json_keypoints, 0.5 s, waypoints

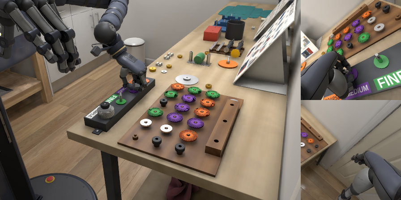R 439 -278 331, 0 0 -100, 100 0 0, 96, tips 15 -12 123, 21 106 124, 4 106 125, -13 107 122, -28 104 102. L 430 169 30, 1 0 -100, -100 5 -1, 0, tips 18 -34 106, 19 -54 107, 7 -44 64, -10 -42 57, -22 -41 52. Base. Camera 703 -587 472, -24 83 -51, 96 27 -1
{"right": {"points": [438.9, -278.0, 451.2, 380.9, -277.9, 331.2, 496.9, -278.0, 331.2], "thumb": [14.9, -12.0, 123.1], "index": [21.1, 105.6, 124.2], "middle": [3.9, 106.3, 125.3], "ring": [-12.5, 106.7, 121.6], "little": [-28.1, 104.4, 102.2]}, "left": {"points": [429.2, 169.3, 149.9, 419.9, 169.8, 29.9, 439.9, 168.7, 30.0], "thumb": [17.5, -34.4, 105.8], "index": [19.1, -54.3, 106.9], "middle": [6.8, -44.3, 64.2], "ring": [-10.5, -42.1, 57.1], "little": [-21.7, -41.0, 51.8]}, "base": [0.0, 0.0, 0.000]}

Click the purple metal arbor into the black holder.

{"right": {"points": [439.6, -277.6, 451.3, 381.7, -277.6, 331.3, 497.7, -277.6, 331.3]}, "left": {"points": [428.8, 169.8, 130.0, 418.6, 170.5, 10.0, 438.5, 169.4, 10.0], "thumb": [17.8, -37.5, 105.1], "index": [19.7, -50.1, 105.8], "middle": [6.8, -44.4, 64.2], "ring": [-10.7, -42.4, 56.9], "little": [-21.3, -40.9, 51.7]}}
